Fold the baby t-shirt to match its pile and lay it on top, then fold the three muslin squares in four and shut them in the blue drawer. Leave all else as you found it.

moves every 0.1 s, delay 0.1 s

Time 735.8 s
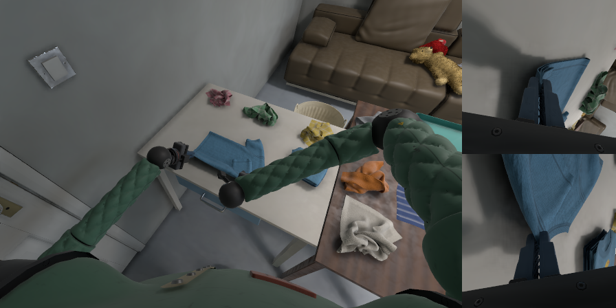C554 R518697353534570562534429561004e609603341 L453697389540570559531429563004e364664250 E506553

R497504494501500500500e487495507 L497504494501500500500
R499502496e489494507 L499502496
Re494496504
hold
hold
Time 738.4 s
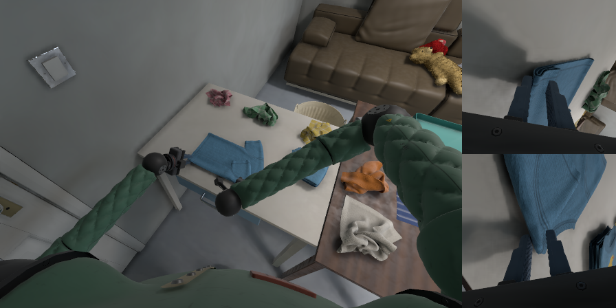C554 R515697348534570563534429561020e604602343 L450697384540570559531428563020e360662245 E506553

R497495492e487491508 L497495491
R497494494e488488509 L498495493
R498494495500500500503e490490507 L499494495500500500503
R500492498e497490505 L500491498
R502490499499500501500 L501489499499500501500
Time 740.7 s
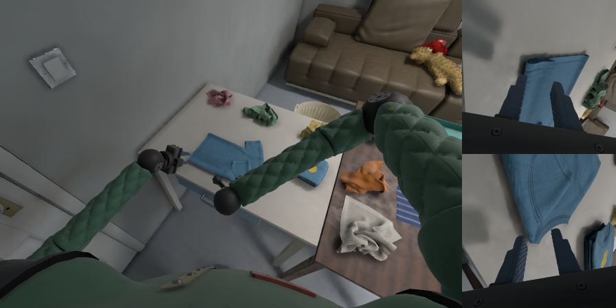C554 R515689346533573560536432564033e603593347 L449690382538573556533432566033e357659247 E506553

R503485503493500504500 L503485503494501504500
R503490503494500504500 L503489503493500504500
R503494506494499503500 L504493505493500504500
R503498510493499503503 L504497507493500504503
R503499517492498502500 L506499510493500504500
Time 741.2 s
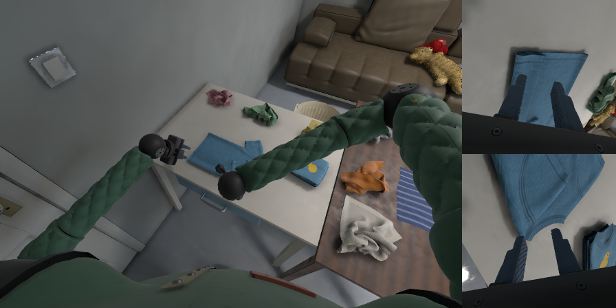C554 R515683348528582550539442572033e612587346 L450683384534582547537443573033e357658258 E506553

R504499522491496502500 L508499513493500505500
R505500527490495502500e511482499 L510499516493500506500
R505501531490494501500 L511500518493500506503
R505500536490493501500 L512500520492500505503
R504500539490492502500 L512500522492500506500e526503541
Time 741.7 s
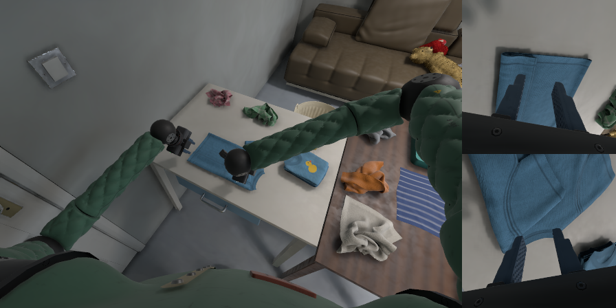C554 R517684361522590538535457583036e618579345 L454684392526590536542456579036e364659274 E506553

R505500540490492502500 L513500522492500506500
R505501541489491502500 L513500523492500506500
R506501541490491502500e497491503 L513500523493500506500
R506501540490491502500 L513501523493500506500
R505501538491491502500 L513501522493500506500
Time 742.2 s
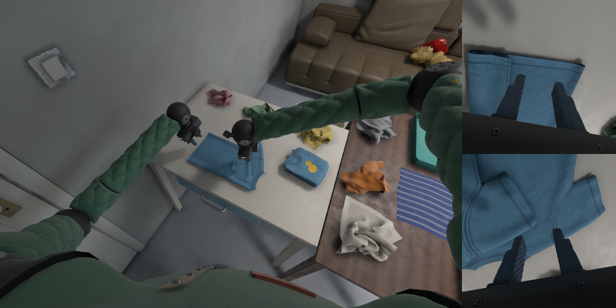C554 R520685385514597521521477595036e619571345 L461685405515597521546475585036e379658297 E506553

R505502535492491502500 L512501521494500506500
R506501532492492502500 L511501519494500505500
R505501527493493503500 L510501517494500504500
R505502521494495503500 L508501513495500504500
R506502516495496502500 L508501511496500503500
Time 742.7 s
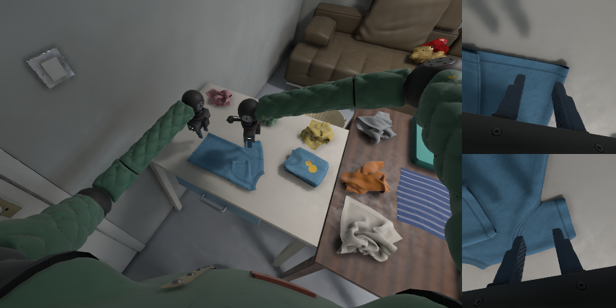C554 R522687400509599508509491599036e617572345 L466687414507599510548488587036e388655309 E506553

R505503511496496502500 L506503508496500503500
R505504508497497502500 L504504507496500502500
R505506506497497502500 L505505506496500502500
R505507506497497502500 L505506506497500502500
R504508506497498502500 L504508506497500502500
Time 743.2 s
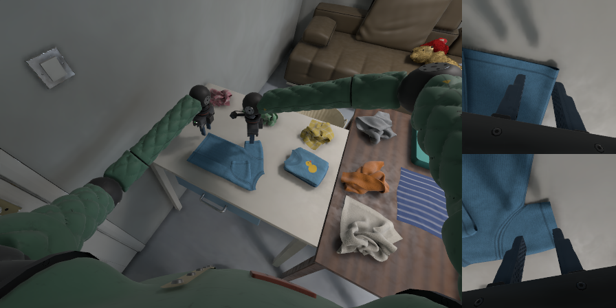C554 R524690407504600500501500600036e616576345 L469690420501600501548499588036e396652317 E506553

R504508505497498502500 L503508506497500502500
R504508505497498502500 L504508505497500502500
R503508504 L504508504497500502500
R503507503498499501500 L503507503
R502506502498499501500e489508503 L502505502499500501500
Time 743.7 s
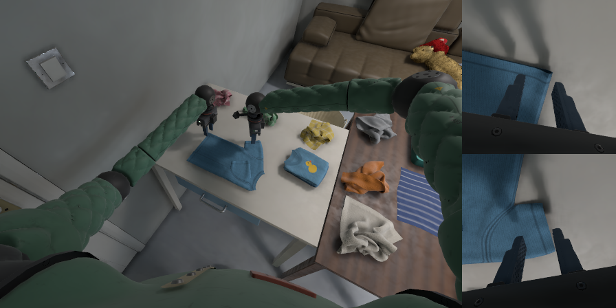C554 R526695410501600495498505600036e614579345 L471695423498600496548505587036e400651321 E506553

R502503501499499501500e490507503 L501503501499500501500
R500501500 L501501501
hold
hold
hold
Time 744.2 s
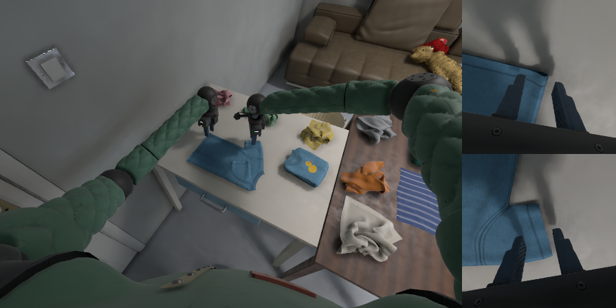C554 R526697411500600493497507600036e613581345 L471697424497600494548507587036e402651322 E506553

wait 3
R500498499
hold
hold
R500500499 L501500499
R500502499 L501502499
R500504499 L501504498e511502503
R501505499 L501505498
R501507499 L501506499500500500500
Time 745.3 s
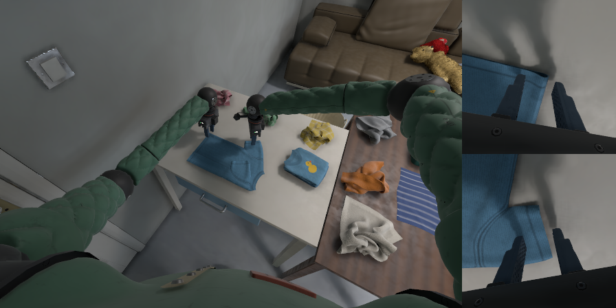C554 R526699411500600493497507600036e613582345 L472699424497600494548507587036e403652321 E506553

R500507499 L500506499
R500505499 L501505499
R500503499 L501503499
hold
hold
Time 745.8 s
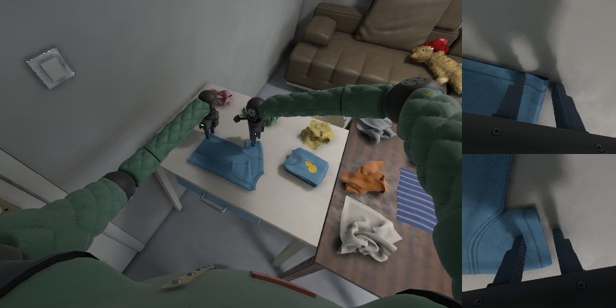C554 R526702412500600494497506600036e612583345 L472702424497600494548507587036e404652321 E506553

R500500497499500500493 L500500498499500500493
R501500496499500500488 L499500497499500500488
R501500495 L499501496
R501500494500499500482 L498500495500500500490
R500500495 L498500495500500500490
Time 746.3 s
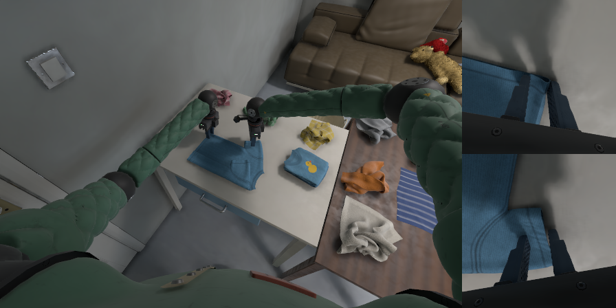C554 R526702411500600493497507600018e612583345 L471702423497600494548507587015e403652320 E506553

R500500496500500500492 L498501496500500500496
R500500495 L499500496
R501501496500500500497 L499500496500500500496
R501500496 L499501496
R501501496 L498501496
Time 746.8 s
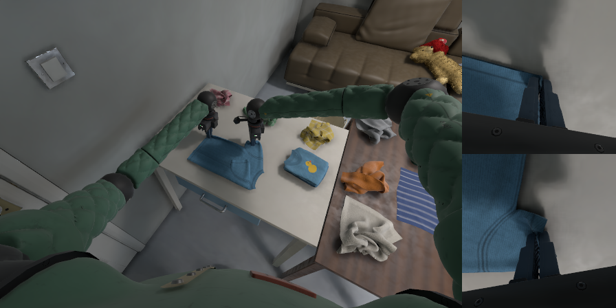C554 R526702409500600493497507600003e613583345 L471702422497600494548507587004e402653320 E506553

R501501495 L498501495
R500501495
R500501496 L499501497
L500501497500500500495
hold
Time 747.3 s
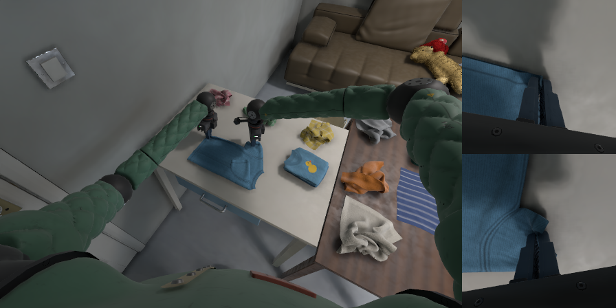C554 R526702408500600493497507600003e613583345 L470702421497600494548507587004e401653319 E506553

hold
hold
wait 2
R500496497500501500500 L500498499501500500500
R499492496501503499500 L500496498502500499500
R499489497503504498500 L500494498503500498500
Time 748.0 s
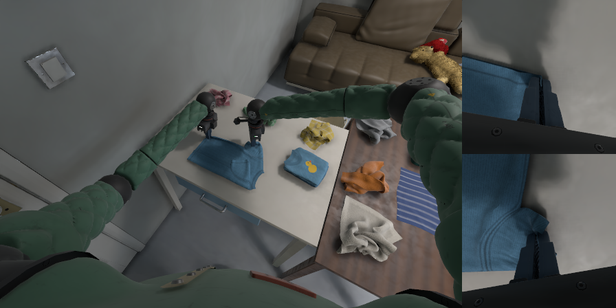C554 R526701408500600493498507600003e614583344 L470701421497600495548506587002e401653318 E506553

R499487497503504498500 L500493498503500498500
R500486497503504498500 L500493498503500498500
R500486496504504498500 L500493498504500498500
R499487495504505498500 L499493498504500498500
R498486495504505498500 L499493498504500498500
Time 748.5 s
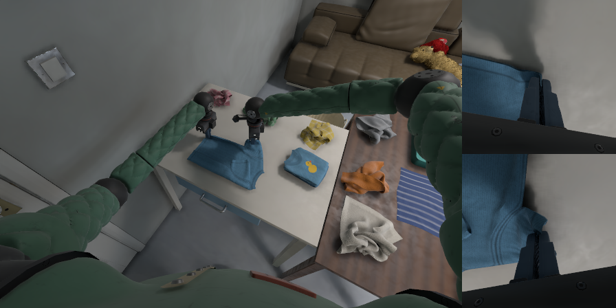C554 R526694406504600500507500600003e616577345 L470698420501600501548498588002e397654315 E506553

R497485494504505498500 L500493497504500498500
R497485493504505497500 L499492497505500497500
R496486491504506497500 L499492496505500497500
R495485490504506497500 L498493496505500497500
R495485489505506498500e494494504 L499493495505500497500
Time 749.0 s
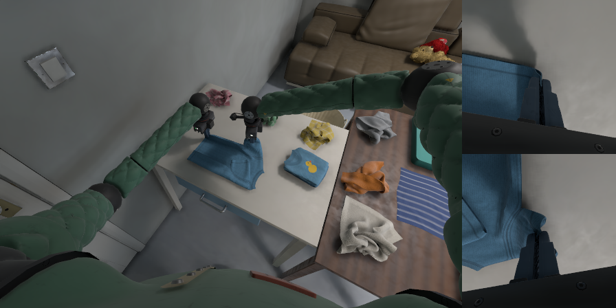C554 R524687402509599507516492598003e617572345 L469695419506599510548489587002e393656311 E506553

R494486488505506498500e494493504 L498493495506500497500
R494488487505506497500 L498493495506500497500
R493488486505507497500 L498494494505500497500
R493488485505507497500 L498494494505500497500
R492490483505506497500 L498495493506500497500
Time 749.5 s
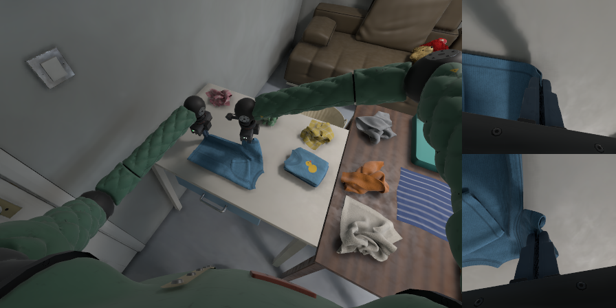C554 R520681396515598515527481594003e615567347 L468692417511598519547478585002e388657305 E506553

R492491482506506497500 L497495493506500497500
R491493482506507497500 L497495494506500497500
R491494482505507497500 L497496493506500497500
R491496482505507497500 L498497493506500497500
R492497481506507497500 L498498493506500497500
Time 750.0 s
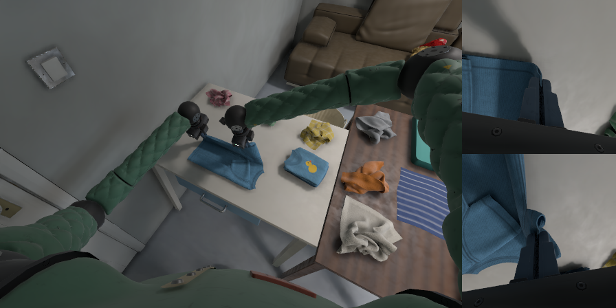C554 R515678388522595521536471589003e612567349 L466691414516594529546467583002e383659299 E506553

R492499481506507497500 L497498493506500497500
R491501481506506497500 L497499493506500497500
R491502482506506498500e484508505 L497499493506500497500
R491503482506506498500e483508505 L498500493506500497500
R492504484506506497500 L498501493506500497500
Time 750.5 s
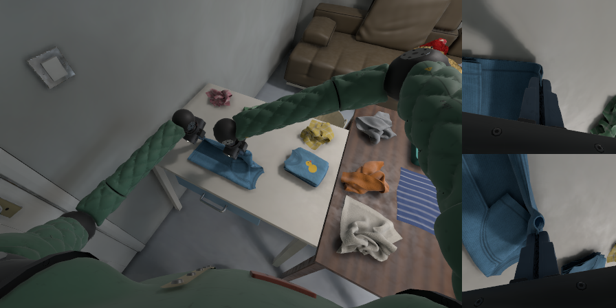C554 R510679378530591529545459579003e604569352 L464691410522589539543455578002e377661289 E506553

R493505485506506497500 L498501494506500497500
R494507485506506497500 L498501494506500497500
R494508486506506497500 L498501494505500497500
R494509487506506498500 L498502495505500497500
R495509489506506498500 L499503496505500497500
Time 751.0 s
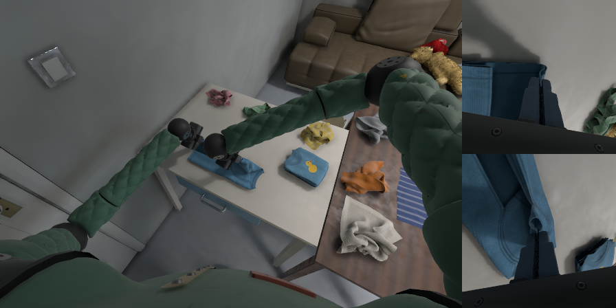C554 R506683371539585535551448569003e595576353 L463693408527584548540445573002e374662281 E506553

R497509490506505498500 L500503496505500497500
R496510491506505498500 L500503496505500497500
R497510492506505498500 L499503496505500498500e502506489
R498509493505504498500 L499503497505500498500
R498510494505504498500 L500503497505500498500
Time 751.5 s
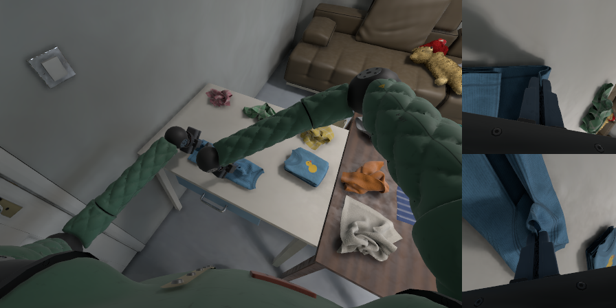C554 R504689367545580540555440558003e589583354 L462695407531578555538437568002e373664274 E506553

R499509496505504498500 L500503498504500498500
R499509496505504498500 L500502498504500498500
R499508496505504498500 L500502498504500498500
R500508497504503498500 L501502498504500498500
R501507498504503498500 L501502499503500498500
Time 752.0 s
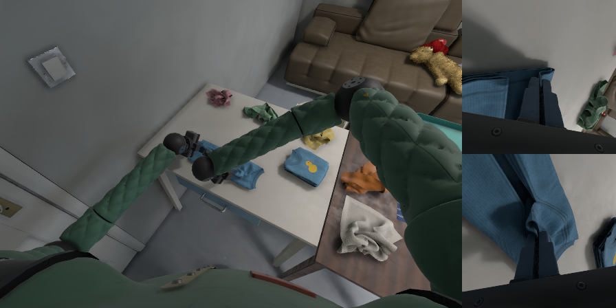C554 R503694366551575543556434549003e584588353 L462697406533573559535432564002e372665270 E506553

R500506499503503499500 L501502499503500499500
R500503499
R501500499501500500500
hold
hold
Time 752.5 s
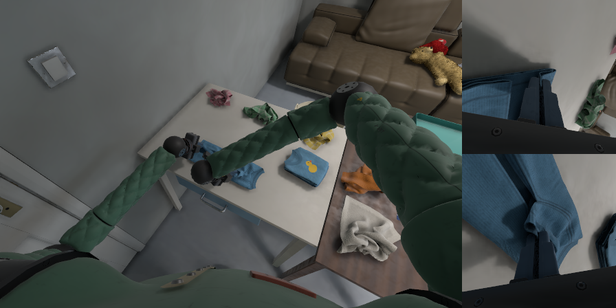C554 R504696366553572544556431545003e581591353 L462698406534571562535429562002e373666268 E506553

hold
R502499502 L502498501
R503498504500500500517 L503498503500500500517
R503497503 L502497503
R501495500 L501497500
hold
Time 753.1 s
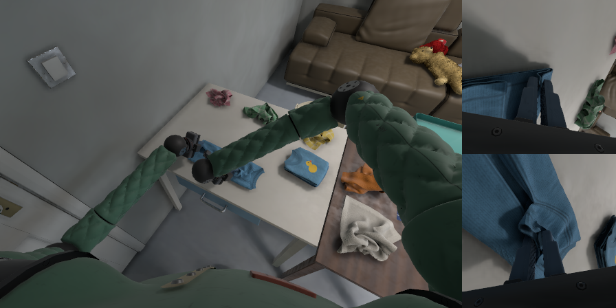C554 R504696367553572544556431546020e582590353 L463698407534571562534430562019e373666269 E506553

hold
L501498499
L501498499
R500498498 L500497498
R498497496 L499497497
R496496495 L499496495
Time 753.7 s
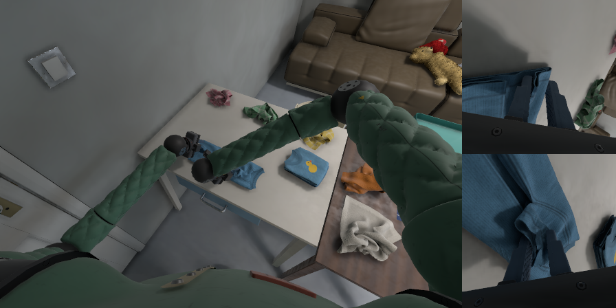C554 R504695367553572544556431546020e582590353 L463697407534571562534429562019e373666269 E506553

R494495493 L498494493
R494494493 L497493492
R494493493 L496493492
R496492495 L497492493
R497492496 L497492493
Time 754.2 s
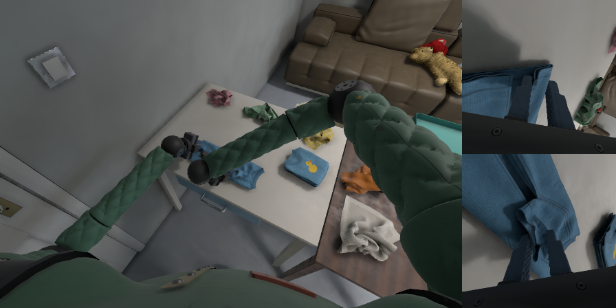C554 R501693364553572544556431546020e580590354 L461695404534571562534429562019e370665267 E506553

R500490498500501502500 L498491493499499500500
R502488500500502504504e508492501 L498489494497498499505
R505484502499504507500 L499487495495497499500
R506483502499504508500 L499487495495497500500e504500507
R505489501499503506500 L500491496497498500500
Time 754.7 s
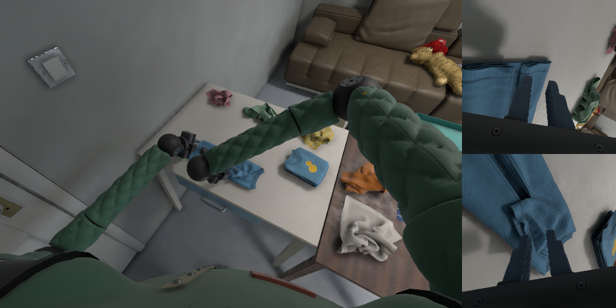C554 R501687364549577541563436544024e586586354 L459690401533574559532432567024e369664266 E506553

L500495498
hold
hold
hold
hold
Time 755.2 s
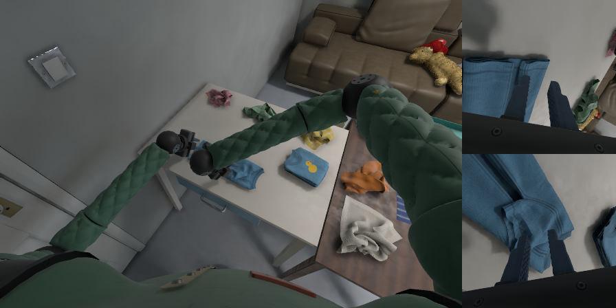C554 R502685364547579540566438543024e588586353 L459689401532575558531434568024e369664266 E506553

hold
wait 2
R501499499
hold
hold
R504492501499503505504 L500494497496498500503
